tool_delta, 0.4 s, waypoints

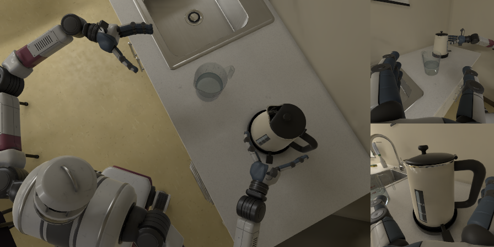R 303 976 137, 41 9 91, 91 0 -41, 126, tips 0 -99 128, 23 101 130, 0 100 130, -23 101 130. L -151 907 451, 95 8 -31, -31 8 -95, 126, tips 0 76 145, 23 -74 146, 0 -74 147, -23 -74 147. Camera 1135, 0 98 21, 100 0 0

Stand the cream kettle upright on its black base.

R559500469500484500500t500497497i500502499m500502499r500502499 L500500500500500500500t500500500i500500500m500500500r500500500
